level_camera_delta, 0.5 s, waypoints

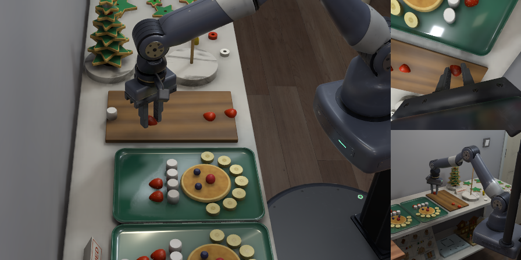R -50 1011 1135, 1 100 0, -79 1 -61, 27. Base. Camera 1081, 4 68 74, 100 -5 0

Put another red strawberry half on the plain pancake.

R504496471500584500499
